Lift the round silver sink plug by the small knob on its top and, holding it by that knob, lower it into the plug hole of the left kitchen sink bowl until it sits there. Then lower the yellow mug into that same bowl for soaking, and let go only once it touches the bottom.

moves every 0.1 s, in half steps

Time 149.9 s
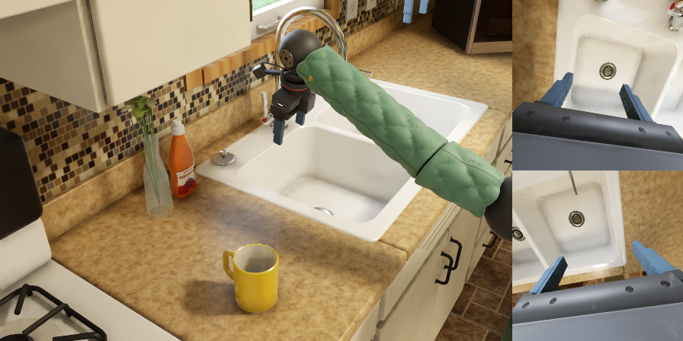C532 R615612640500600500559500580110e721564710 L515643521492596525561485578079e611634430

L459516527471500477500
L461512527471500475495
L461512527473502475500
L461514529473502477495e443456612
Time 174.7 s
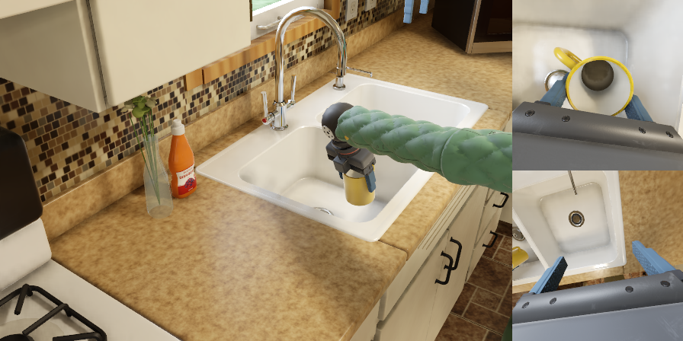C532 R615612640500600500560500580110e721564710 L560688532529592526568499427078e613605415

L510564504
L506532502
hold
L502496500
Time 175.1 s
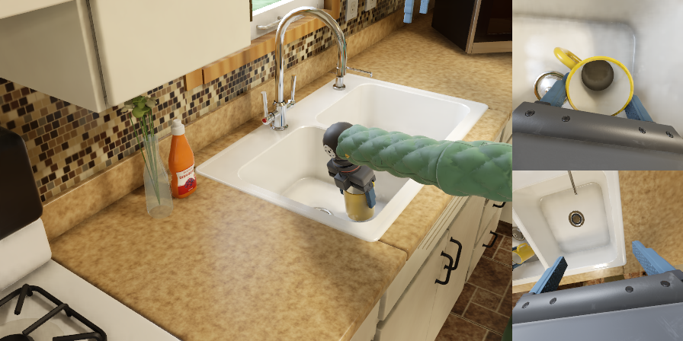C532 R615612641500600500560500580110e721564710 L562699532529592526568499427078e612608417

hold
hold
L506506504496500508500
L510516506487500518500
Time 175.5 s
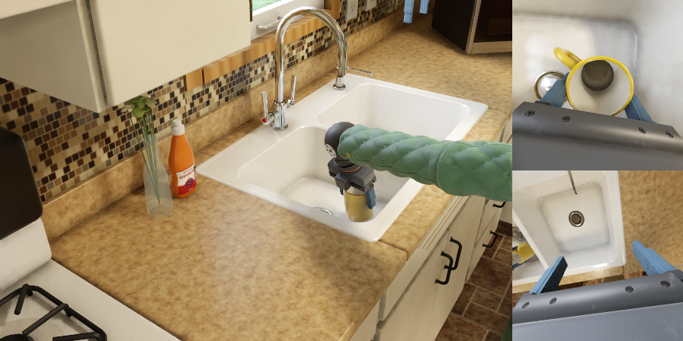C532 R615612640500600500560500580110e721564710 L562700533525594524568500427078e612609417

L512524508483500522500
L510522508483500522500
L510520504490500514500
L506514500
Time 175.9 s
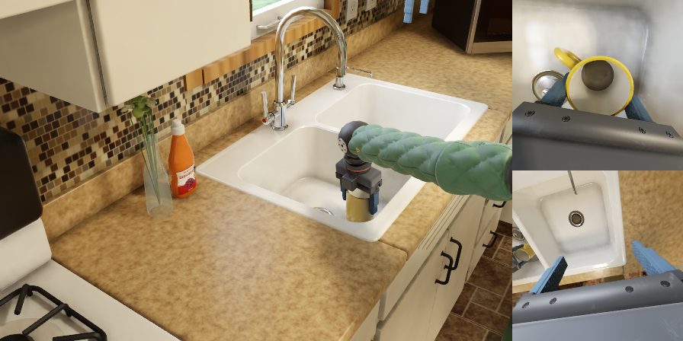C532 R615612641500600500560500580110e721564710 L563706534513598514568501427078e611610419

L502512500
L502510500
hold
hold
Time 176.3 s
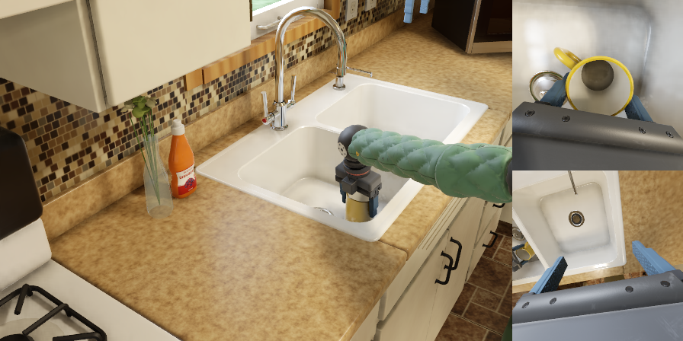C532 R615612640500600500560500580110e721564710 L563707534514598515568502427078e611611419

L504500500
hold
L504502500498500500531
hold
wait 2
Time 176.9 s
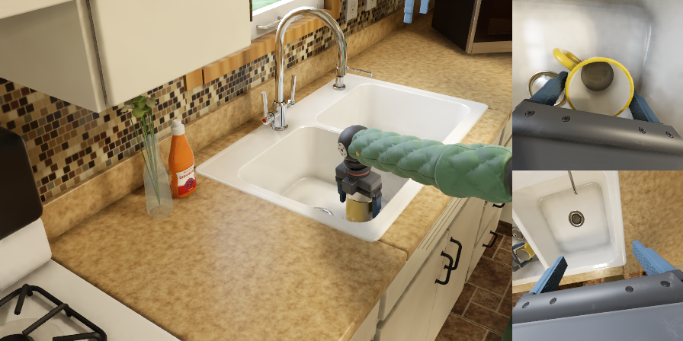C532 R615612641500600500560500580110e721564710 L564708534514598515568501427106e611611419

hold
L502496500
L502494500
L502482500
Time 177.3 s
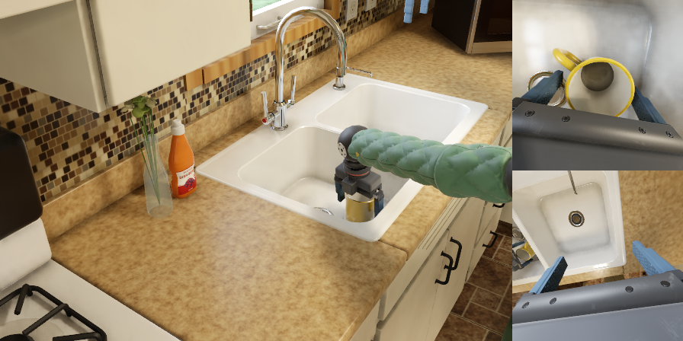C532 R615612641500600500560500580110e721564710 L563708534514598514568501427109e611611420

L502464500
L502438500
L504416500e498476496
L502400500e498474496
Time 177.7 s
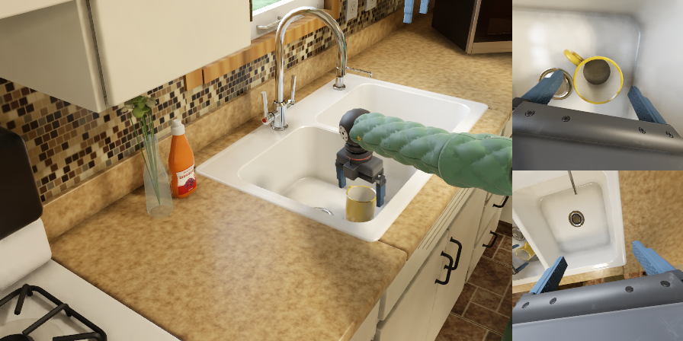C532 R615612640500600500560500580110e721564710 L563694534513598514568501427109e612607417

L502394500e498478498
L502392500e498478498
L502392500
L502398502
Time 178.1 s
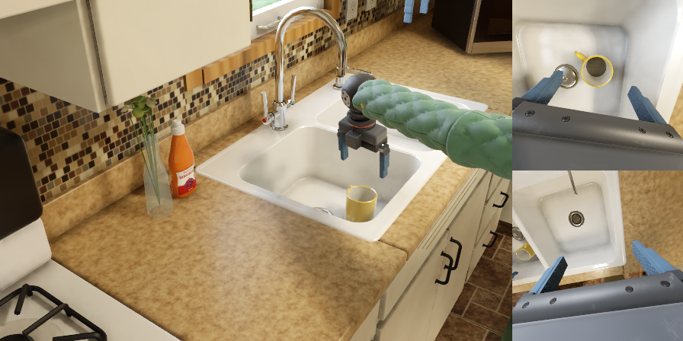C532 R615612640500600500560500580110e721564710 L563673534513598514568501427109e613601414

L502408502500500500500
L504426500
L504450500
L502474500
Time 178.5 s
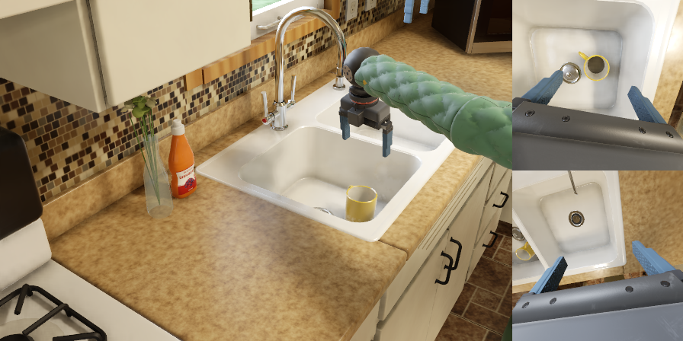C532 R615612640500600500560500580110e721564710 L563660534513598514568501427109e614598413

hold
hold
hold
hold
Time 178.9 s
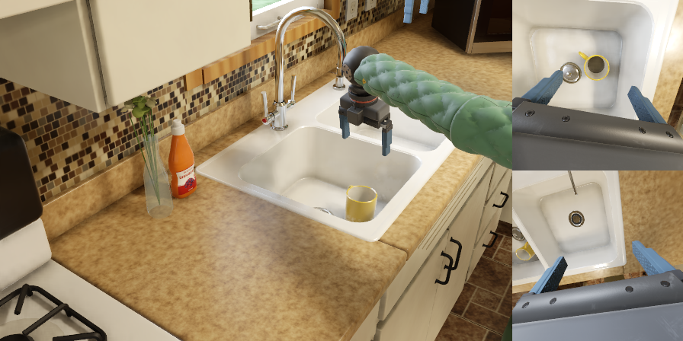C532 R615612640500600500560500580110e721564710 L563660534514598514568501427109e614598413

L504496500
hold
hold
hold
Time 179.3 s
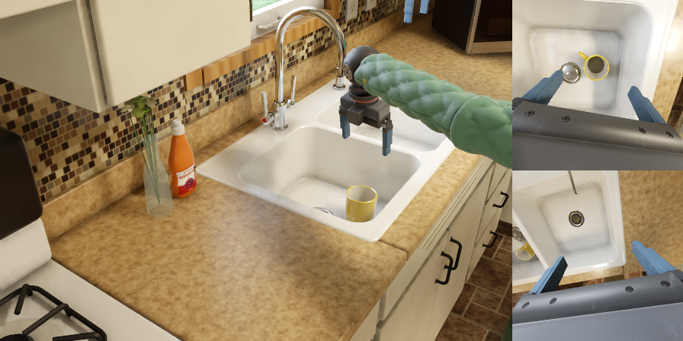C532 R615612641500600500560500580110e721564710 L563660534514598514568501427109e614598413

done
